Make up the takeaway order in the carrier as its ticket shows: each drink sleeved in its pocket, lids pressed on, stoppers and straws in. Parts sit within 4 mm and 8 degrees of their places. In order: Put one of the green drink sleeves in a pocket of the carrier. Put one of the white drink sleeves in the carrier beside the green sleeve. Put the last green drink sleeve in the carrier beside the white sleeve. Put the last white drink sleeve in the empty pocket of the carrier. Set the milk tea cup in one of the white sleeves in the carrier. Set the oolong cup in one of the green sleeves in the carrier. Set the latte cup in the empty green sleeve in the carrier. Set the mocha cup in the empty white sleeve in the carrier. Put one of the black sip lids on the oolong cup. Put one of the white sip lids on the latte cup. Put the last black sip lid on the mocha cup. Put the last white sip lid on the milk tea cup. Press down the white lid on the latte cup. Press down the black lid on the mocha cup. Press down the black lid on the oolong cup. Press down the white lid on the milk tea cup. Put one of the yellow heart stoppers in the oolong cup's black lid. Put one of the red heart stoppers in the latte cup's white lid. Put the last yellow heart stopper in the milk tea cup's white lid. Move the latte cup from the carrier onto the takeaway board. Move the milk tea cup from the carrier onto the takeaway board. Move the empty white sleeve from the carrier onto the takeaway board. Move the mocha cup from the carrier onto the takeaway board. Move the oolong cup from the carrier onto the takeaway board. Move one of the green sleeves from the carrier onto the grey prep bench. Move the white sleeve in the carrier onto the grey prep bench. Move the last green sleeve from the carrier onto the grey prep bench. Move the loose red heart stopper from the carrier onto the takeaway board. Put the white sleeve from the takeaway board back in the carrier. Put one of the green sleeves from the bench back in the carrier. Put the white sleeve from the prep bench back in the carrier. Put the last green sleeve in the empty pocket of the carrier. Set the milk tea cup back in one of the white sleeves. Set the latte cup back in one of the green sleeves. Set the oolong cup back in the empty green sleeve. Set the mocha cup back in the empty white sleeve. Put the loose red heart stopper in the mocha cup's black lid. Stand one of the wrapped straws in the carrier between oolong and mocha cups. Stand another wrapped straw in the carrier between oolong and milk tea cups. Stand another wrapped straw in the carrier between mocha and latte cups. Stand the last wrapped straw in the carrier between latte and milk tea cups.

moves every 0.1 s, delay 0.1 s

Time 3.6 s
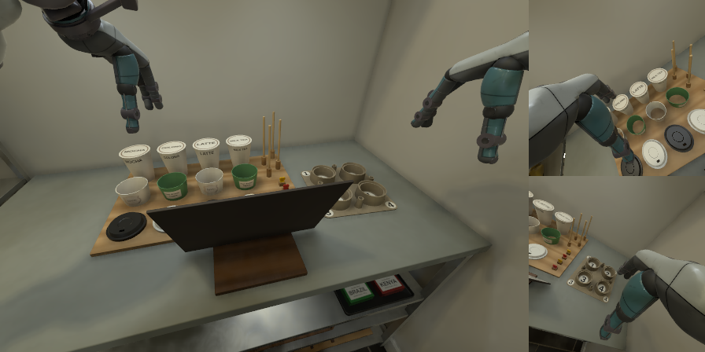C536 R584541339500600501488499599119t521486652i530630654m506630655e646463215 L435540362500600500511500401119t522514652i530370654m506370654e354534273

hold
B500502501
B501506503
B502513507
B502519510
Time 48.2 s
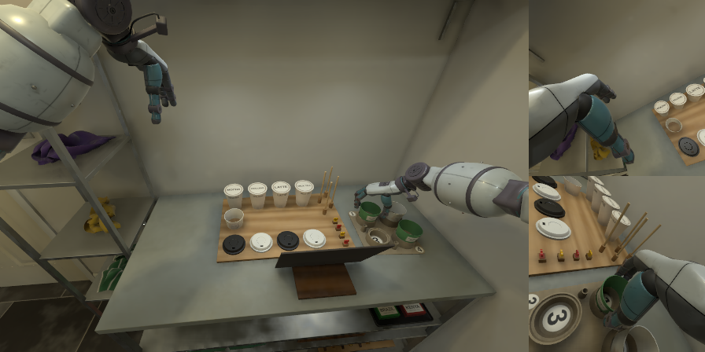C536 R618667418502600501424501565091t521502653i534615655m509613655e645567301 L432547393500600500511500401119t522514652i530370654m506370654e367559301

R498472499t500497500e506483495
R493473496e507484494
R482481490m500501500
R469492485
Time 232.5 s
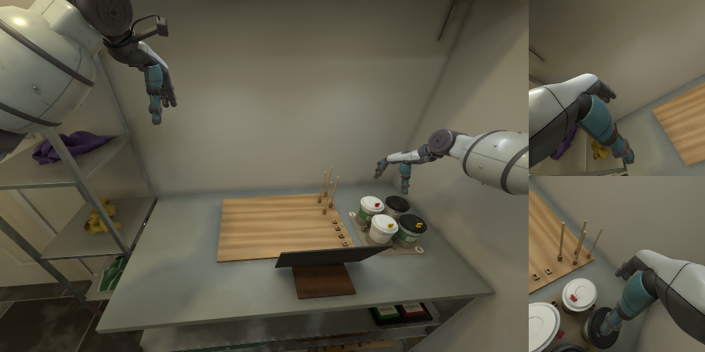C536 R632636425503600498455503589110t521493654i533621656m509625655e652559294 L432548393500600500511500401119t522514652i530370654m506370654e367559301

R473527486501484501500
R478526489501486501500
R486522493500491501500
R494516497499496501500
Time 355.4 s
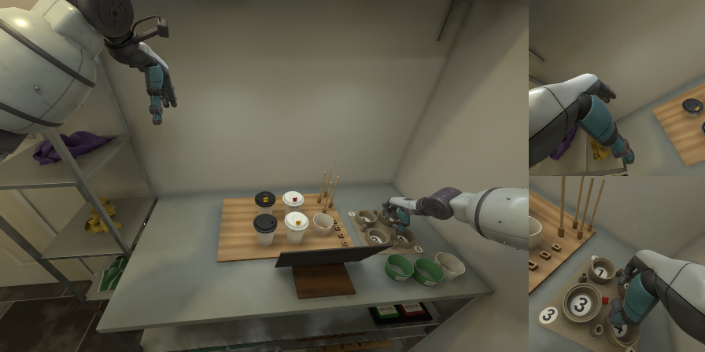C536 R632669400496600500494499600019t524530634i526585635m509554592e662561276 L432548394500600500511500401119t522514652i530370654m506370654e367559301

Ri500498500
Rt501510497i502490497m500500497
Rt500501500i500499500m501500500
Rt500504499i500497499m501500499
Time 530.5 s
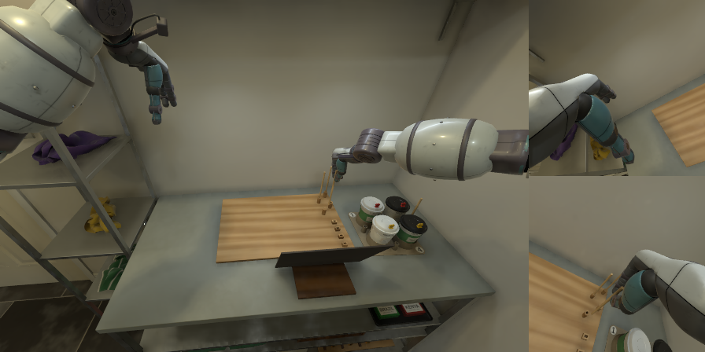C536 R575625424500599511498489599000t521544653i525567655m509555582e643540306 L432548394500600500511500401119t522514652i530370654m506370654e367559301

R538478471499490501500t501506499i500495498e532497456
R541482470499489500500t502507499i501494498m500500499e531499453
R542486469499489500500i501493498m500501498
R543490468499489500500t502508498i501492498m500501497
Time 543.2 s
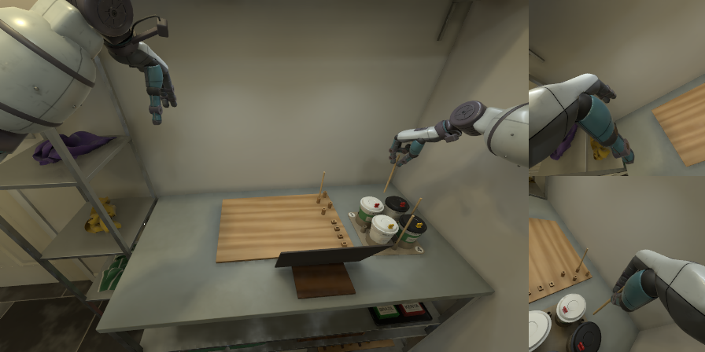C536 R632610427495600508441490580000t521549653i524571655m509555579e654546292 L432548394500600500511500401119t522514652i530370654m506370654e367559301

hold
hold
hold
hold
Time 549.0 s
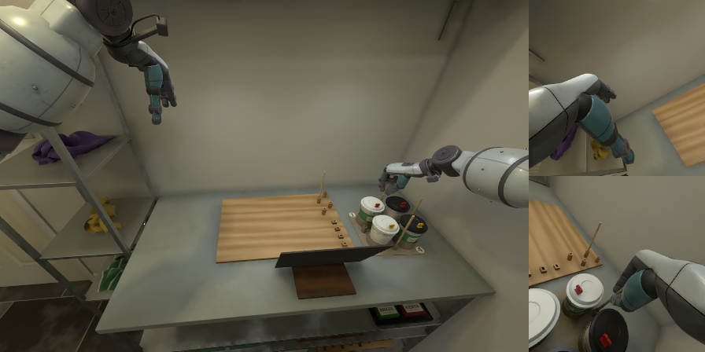C536 R632645425492599508442489580000t521547653i524572655m509556579e651560295 L432548393500600500511500401119t522514652i530370654m506370654e367559301

R499468501t500497500i499503500
R496467500500501500500t500491500i499507500m500499503
R484473505500504500500t501488500i499510500m500498505
R471484510499508500500t501488500i499510500m500499509e498485503
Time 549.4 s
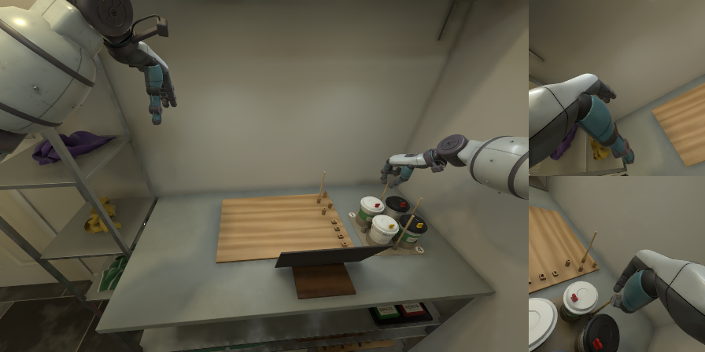C536 R631634426492599509442488581001t521544653i524576655m509556580e653555293 L432548394500600500511500401119t522514652i530370654m506370654e367559301

R458492514499512500500t500492500i499506500m500501506e494483509
R451495517500514500500i500502500m500500504e491481514
R448497517500515499500m500500503
R449498517500515499500i500499500m500500503
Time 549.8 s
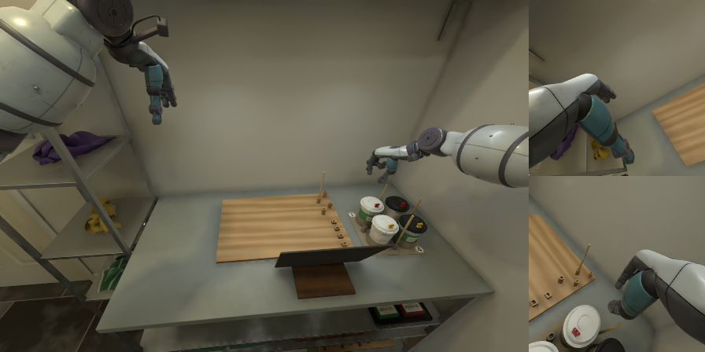C536 R615629431494599509456489589018t521532653i523585655m509555588e650548297 L432548394500600500511500401119t522514652i530370654m506370654e367559301

R451495517501515500500m500500503
R452497516500514500500m499500503e477486524
R451498516500515499500e475494526
R449498518500515499500e471496528
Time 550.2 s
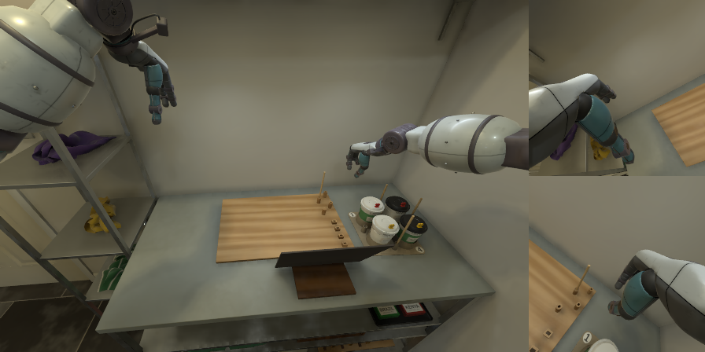C536 R593627439496599510477490597017t521531653i523584655m509554591e642540307 L432548394500600500511500401119t522514652i530370654m506370654e367559301

R453502517500514499500m500500501e470498529
R459504515500513499500e471500526
R472509509500509500500e478503519
R485510505501505500500
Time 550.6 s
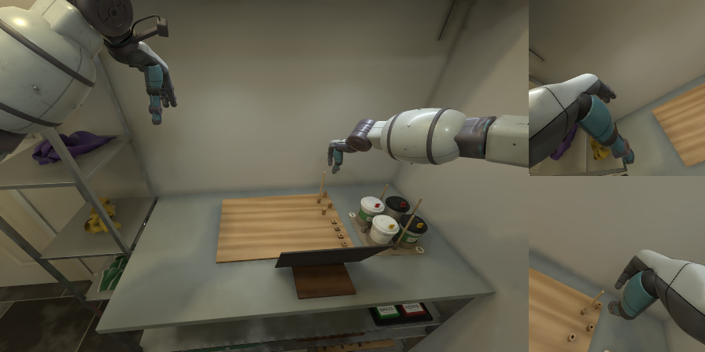C536 R573628445500600510497490600017t521531653i523584655m508554593e629539319 L432548393500600500511500401119t522514652i530370654m506370654e367559301

R496509501
R500505500
hold
hold
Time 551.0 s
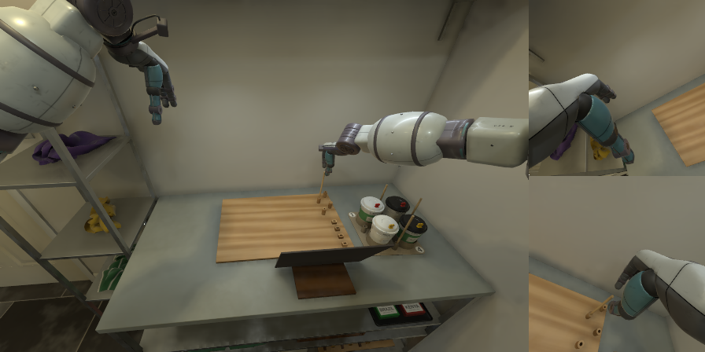C536 R569631447500599510502490599017t521531653i523584655m508554593e625541322 L432548394500600500511500401119t522514652i530370654m506370654e367559301

R499501500
hold
hold
hold
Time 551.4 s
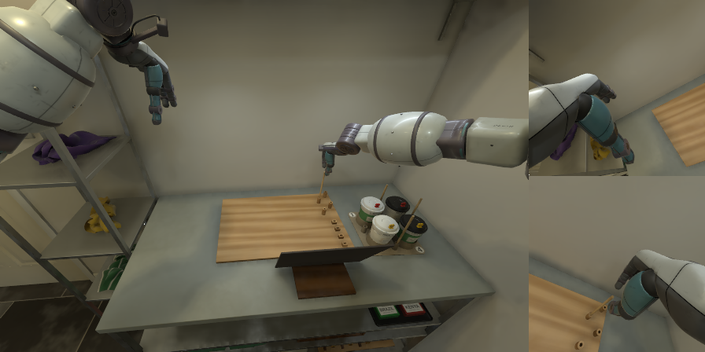C536 R569631447500599510502490599017t521531653i523584655m508554593e626541322 L432548394500600500511500401119t522514652i530370654m506370654e367559301

hold
R501509500
R501518500t500504500i500496500
R501525500499500500500
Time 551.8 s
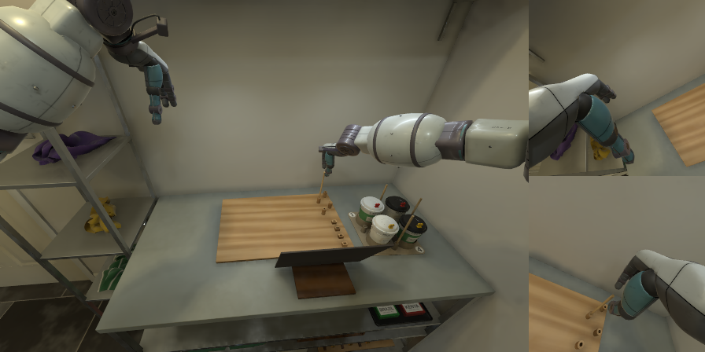C536 R569634447500599510502490599017t521532653i523584655m508554593e625541322 L432548394500600500511500401119t522514652i530370654m506370654e367559301

R500525501t500504500i500495500
R500520500t500504500i501495500e495507503
R500512500i501495500
Rt500504500i501495500
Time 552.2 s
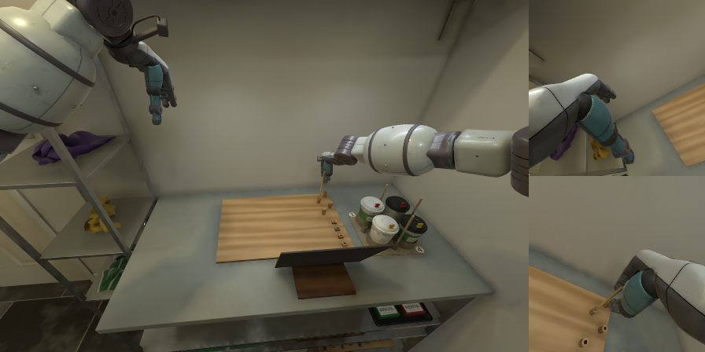C536 R569643447500600509502491600009t521537653i524578655m508554593e623546323 L432548394500600500511500401119t522514652i530370654m506370654e367559301

Rt500504500i500495500
Rt500504500i500495500
Rt500504500i501495500
R500501500t500504500i501495500
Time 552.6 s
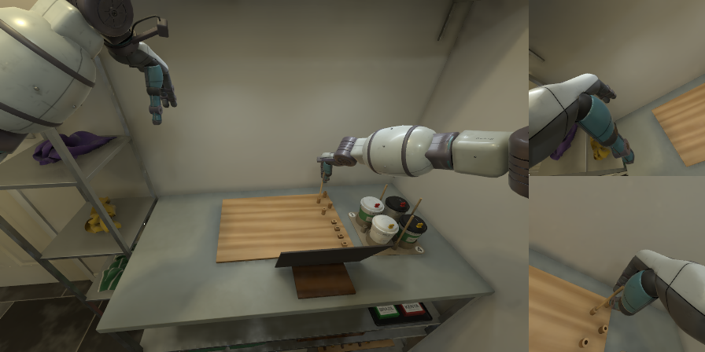C536 R569644447500600510502490600001t522541653i524572655m508554593e623547324 L432548394500600500511500401119t522514652i530370654m506370654e367559301

Rt500504500i501495500
Rt499504500i500495500
Rt500501499i500498499
Rt501504499i501495498m500500498
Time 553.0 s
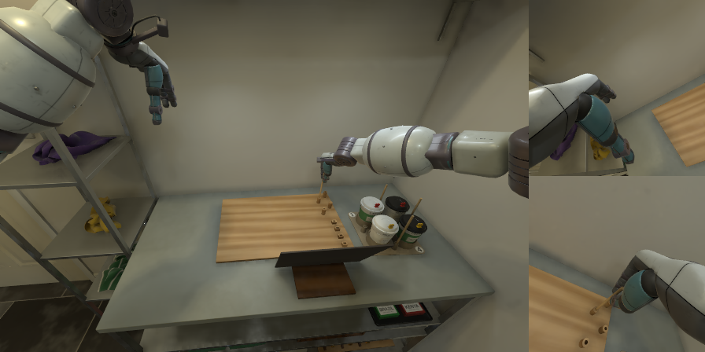C536 R569644447500600510502490600000t521544654i525568656m508554593e623547324 L432548394500600500511500401119t522514652i530370654m506370654e367559301

Rt501508497i501492496m500499496
R500498500i501493497
R500491500t501509498i501492498m500500496
R500483500t501508498m500500496
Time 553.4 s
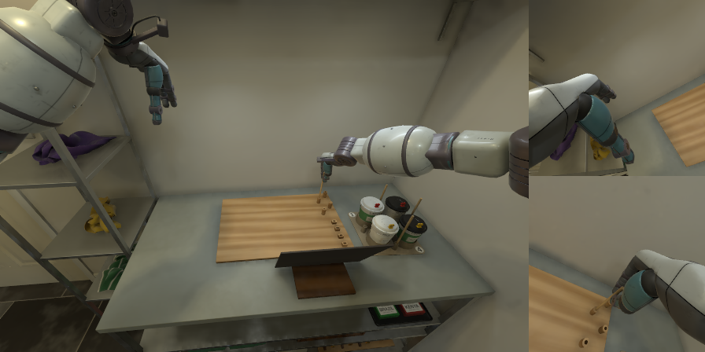C536 R569643447500600510502490600000t521545653i525567654m508553589e623547324 L432548394500600500511500401119t522514652i530370654m506370654e367559301

R500479500m500500496
R500478499m500500496
R504477495500498500500e509486493
R510476490500494500500m501500496
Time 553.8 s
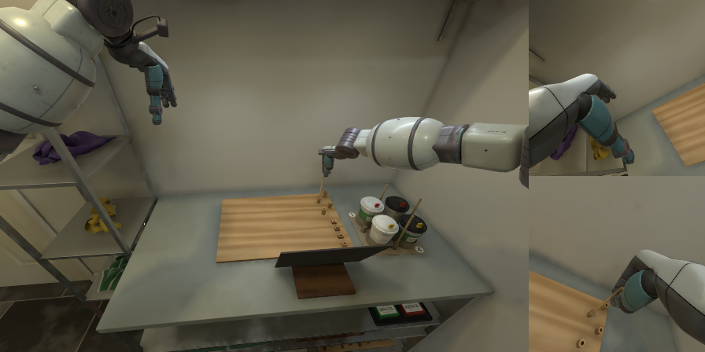C536 R570634447500600510501490600000t521545653i525567655m508554584e625543322 L432548394500600500511500401119t522514652i530370654m506370654e367559301

R519477480500489500500t501507498i501493497m501500496
R527478471500485500500t501506498i501494497m500501497
R532480466500483501500t501505498i501495498
R532482465499482501500t501506498i501494498m500502499e535495462
